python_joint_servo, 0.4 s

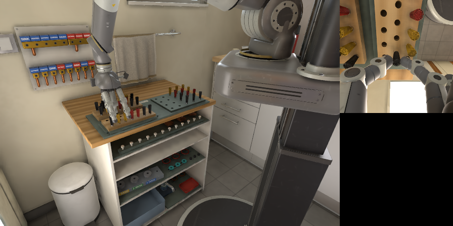R joints -32 63 -42 95 40 57 159, 624 30 92, -5 2 -100, -87 48 5, 12, tips 0 -19 176, 30 111 168, 0 17 178, -30 111 167. Torso joints 869. Base. Camera 63 660 485, 36 -82 -45, -91 -40 1
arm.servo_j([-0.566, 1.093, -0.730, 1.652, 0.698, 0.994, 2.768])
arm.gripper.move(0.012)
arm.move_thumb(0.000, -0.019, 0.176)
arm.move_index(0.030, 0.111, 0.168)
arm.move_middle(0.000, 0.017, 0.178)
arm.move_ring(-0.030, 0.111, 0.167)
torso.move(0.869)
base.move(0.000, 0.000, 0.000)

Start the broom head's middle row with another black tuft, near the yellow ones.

arm.servo_j([-0.563, 1.102, -0.726, 1.648, 0.706, 0.988, 2.766])
arm.gripper.move(0.000)
arm.move_thumb(0.000, -0.015, 0.175)
arm.move_index(0.030, 0.111, 0.167)
arm.move_middle(0.000, 0.011, 0.176)
arm.move_ring(-0.030, 0.111, 0.168)
base.move(0.000, 0.000, -0.001)
